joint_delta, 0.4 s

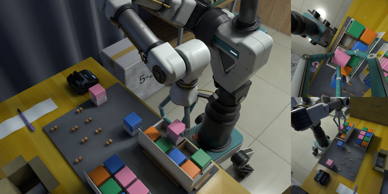R joints 134 13 -102 114 -65 75 -95, 364 80 137, 1 0 -100, 99 15 1, 47, tips 0 -25 198, 30 13 199, -28 13 199. Torso joints 186. Base. Camera 708 423 822, -35 -56 -75, -84 54 -1

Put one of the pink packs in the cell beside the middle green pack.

R464486466516446462526485t500503499i493498499m506497499 B500500500
